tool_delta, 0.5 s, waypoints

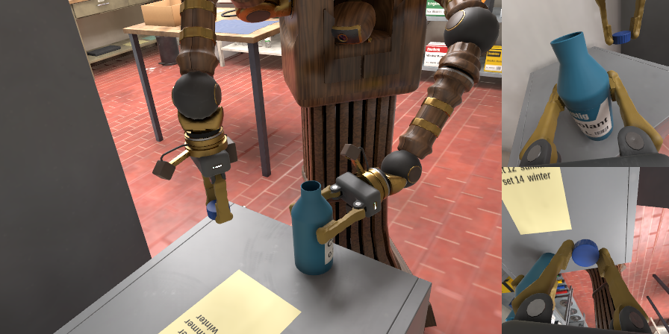R -104 408 569, 0 100 0, -40 0 91, 39. L 57 438 542, -88 13 -46, -46 0 89, 67. Camera 536, -6 51 86, 99 11 0

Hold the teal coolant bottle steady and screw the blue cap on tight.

R416441400500500425491 L498500499500500500494
